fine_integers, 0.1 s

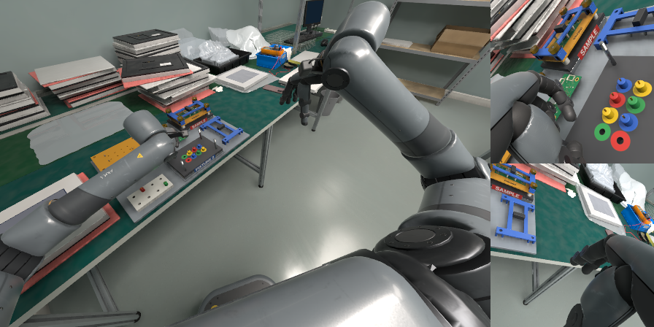R 505 -291 264, 0 0 -100, 100 0 0, 96, tips 17 -13 122, 29 106 123, 6 107 125, -18 107 121. L 634 104 83, 3 0 -100, -100 2 -3, 12, tips 17 -26 108, 26 -66 109, 6 -44 75, -13 -40 67. Base. Camera 125 -23 527, 63 -19 -75, -29 -96 0
50461,-29112,26449,-22204,-22206,-8,9600,1684,-1270,12194,2906,10596,12349,560,10700,12461,-1797,10679,12108,63449,10438,8340,-21835,22194,-331,1244,1749,-2573,10793,2568,-6580,10886,560,-4354,7450,-1312,-4041,6656,0,0,0

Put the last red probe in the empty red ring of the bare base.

50451,-29068,26381,-22212,-22211,-1,9600,1682,-1266,12195,2905,10594,12350,560,10697,12462,-1797,10676,12109,60336,14619,8923,-21895,22176,-273,1252,1743,-2604,10790,2549,-6576,10890,560,-4371,7422,-1317,-4053,6691,1,0,5
